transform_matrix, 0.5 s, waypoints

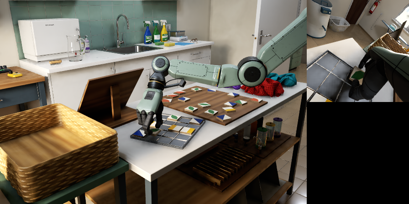R 438 537 32, -1 -1 -100, -53 85 0, 26, tips 22 25 130, 23 85 131, 8 54 76, -14 51 67. Base. Camera -402 1028 488, 82 -48 -32, -51 -86 -2
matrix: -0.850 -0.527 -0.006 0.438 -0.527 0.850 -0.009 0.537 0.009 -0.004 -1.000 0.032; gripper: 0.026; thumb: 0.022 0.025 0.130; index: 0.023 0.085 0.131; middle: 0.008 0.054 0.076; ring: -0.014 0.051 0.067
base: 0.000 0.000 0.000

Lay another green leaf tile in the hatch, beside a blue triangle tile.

matrix: -0.850 -0.527 0.000 0.439 -0.527 0.850 0.000 0.537 0.000 0.000 -1.000 0.030; gripper: 0.011; thumb: 0.022 0.031 0.128; index: 0.024 0.078 0.129
